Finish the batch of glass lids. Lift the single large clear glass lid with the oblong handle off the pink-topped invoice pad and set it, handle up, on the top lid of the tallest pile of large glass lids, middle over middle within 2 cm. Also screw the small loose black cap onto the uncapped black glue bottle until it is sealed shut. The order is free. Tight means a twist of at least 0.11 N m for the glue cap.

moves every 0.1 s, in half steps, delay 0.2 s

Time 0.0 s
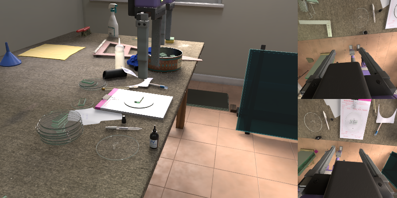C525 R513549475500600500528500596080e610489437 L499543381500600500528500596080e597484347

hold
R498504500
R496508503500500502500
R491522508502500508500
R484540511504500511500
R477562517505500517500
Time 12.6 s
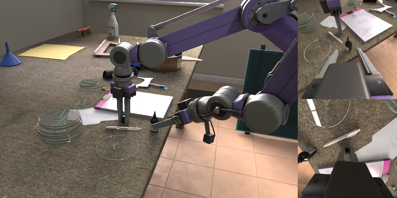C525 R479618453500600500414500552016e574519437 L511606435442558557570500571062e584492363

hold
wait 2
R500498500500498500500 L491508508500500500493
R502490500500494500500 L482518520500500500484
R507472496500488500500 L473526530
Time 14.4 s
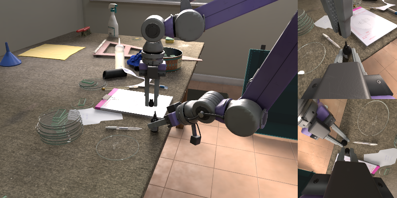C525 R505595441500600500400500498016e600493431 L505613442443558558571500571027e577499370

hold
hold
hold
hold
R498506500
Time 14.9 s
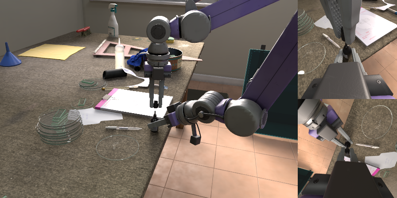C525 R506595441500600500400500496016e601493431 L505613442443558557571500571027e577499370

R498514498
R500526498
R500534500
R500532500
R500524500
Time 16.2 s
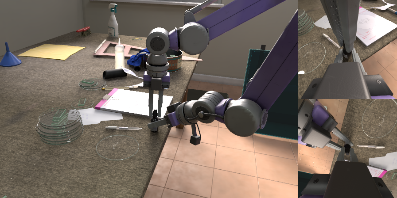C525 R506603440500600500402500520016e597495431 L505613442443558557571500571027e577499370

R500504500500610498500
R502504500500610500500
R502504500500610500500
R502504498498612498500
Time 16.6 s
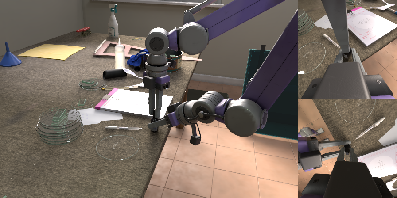C525 R506603441500600501437500577016e597495431 L505613442443558558571500571027e577499370

R502504498498612498500
R502504498498612498500
R502504498498612500500
R501504496498612500500
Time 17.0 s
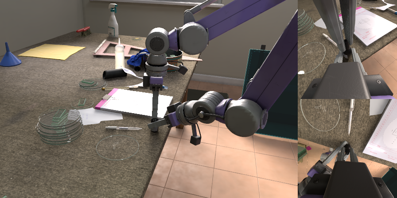C525 R506604441500600500523500597016e597495431 L505613442443558558571500571027e577499370

R501504496498610498500
R501504496498610498500
R501504496498612500500
R501504494498612500500
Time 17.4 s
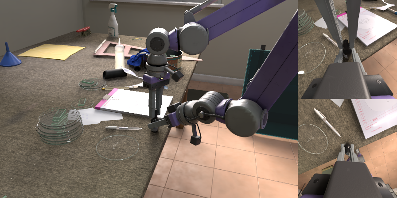C525 R506604441500600501586500550016e597495431 L505613442443558558571500571027e577499370

R499504494498610500500
R499504494498610500500
R499502494498612500500
R499502496498608500500
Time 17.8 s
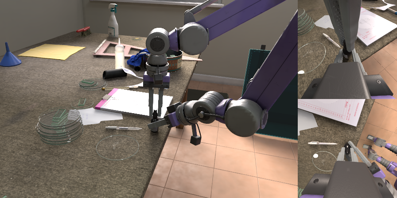C525 R506604441500600501596500472016e597495431 L505613442443558557571500571027e577499370

R497502496498586500500
R497502496498560500510
R497502496498532500509
R500502498
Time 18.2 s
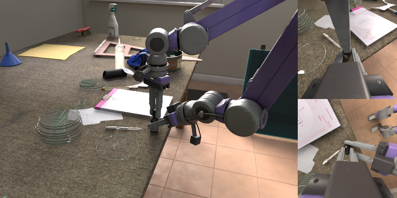C525 R506604441501600500561500420021e597495431 L504613442443558557571500571027e577499370

hold
R500500500500496500500
R500500500500468500500
R500500500500438500500
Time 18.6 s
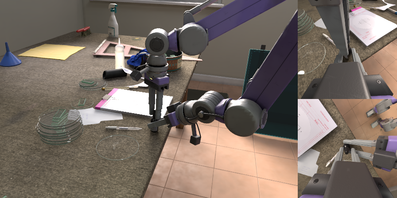C525 R506604440500600500557500418025e597495431 L504613442443558557571500571027e577499370

R500500500500416500500
R500500500500404500500
R500500500500398500500
R500500500500396500500
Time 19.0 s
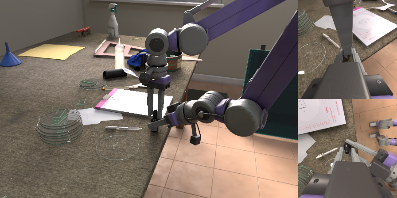C525 R506604440500600500593500463025e597495431 L504613442443558558571500571027e577499370

R500500500500396500500
R500500500500396500500
R500500500500398500500
R500500500500398500500
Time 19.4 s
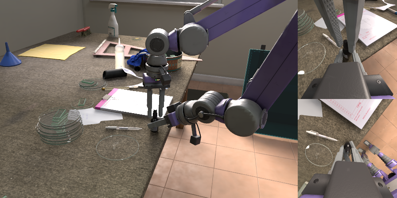C525 R506604440500600500593500538025e597495431 L504613442443558558571500571027e577499370

R500500500500396500500
R500500500500396500500
R500500500500398500500
R500500500500398500500
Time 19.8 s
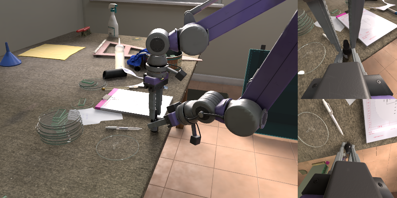C525 R506604440500600500540500591025e597495431 L504613442443558558571500571027e577499370

R500500500500396500500
R500500500500400500500
R500500500500420500500
R500500500500446500500
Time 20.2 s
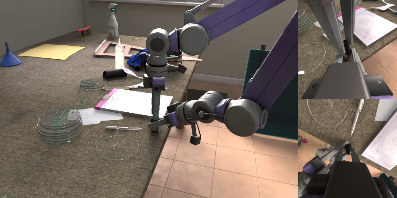C525 R506604440500600500467500594025e597495431 L504613442443558557571500571027e577499370

R500500500502472500500
hold
R500500500500498500500
R500500500500500500475
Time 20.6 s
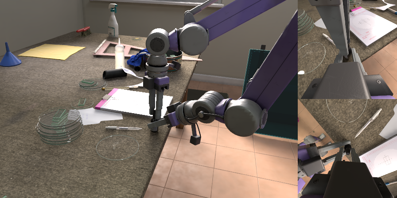C525 R506604440500600500444500583025e597495431 L504613442443558557571500571027e577499370

hold
hold
hold
R500500498498506500500
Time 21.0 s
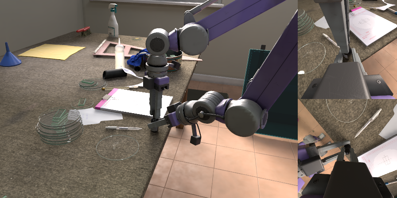C525 R506604441500600501444499583016e597495431 L505613442443558558571500571027e577499370

R500500498498532500500
R500500498500562500500
R500500498500586498500
R502500498498598500500
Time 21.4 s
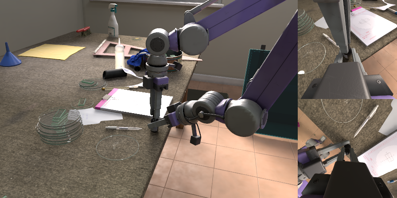C525 R506604441500600501464499593016e597495431 L505613442443558557571500571027e577499370

R502500498498602500500
R502500498498604500500
R500500498498604498500
R500500498498604498500
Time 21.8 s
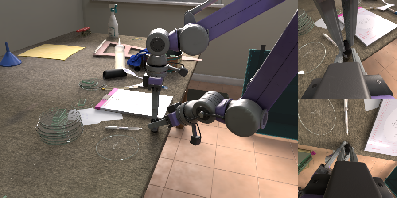C525 R506604441499600501536500593016e597495431 L505613442443558557571500571027e577499370

R502500498500606500500
R502500498500606500500
R502500498498604500500
R500500498498604500500
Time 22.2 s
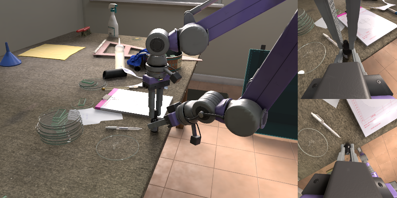C525 R506604441500600501591500542016e597495431 L505613442443558557571500571027e577499370

R499500496498604500500
R499500496498604500500
R500500498498606500500
R500500500500600500500
